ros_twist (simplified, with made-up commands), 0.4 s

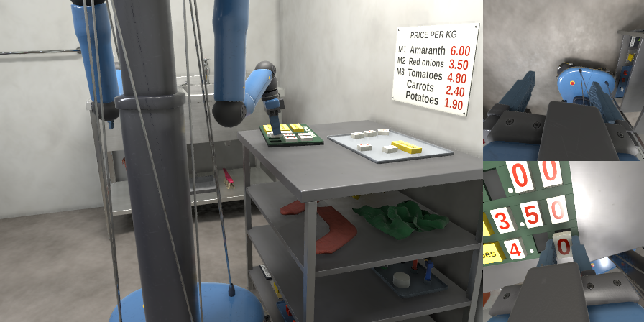R 311 -342 880, 2 -17 -98, -99 -11 0, 29. L 450 293 883, 0 0 -100, 0 -100 0, 94. Base. Camera -1142 -297 1216, 95 6 -30, 5 -100 -3

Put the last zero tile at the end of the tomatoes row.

right_twist: {linear: {x: -0.001, y: 0.001, z: -0.013}, angular: {x: 0.00, y: 0.00, z: 0.00}}
right_gripper: {position: 0.021}
left_twist: {linear: {x: 0.000, y: 0.000, z: 0.000}, angular: {x: 0.00, y: 0.00, z: 0.00}}
left_gripper: {position: 0.094}
cmd_vel: {linear: {x: 0.000, y: 0.000}, angular: {z: 0.000}}
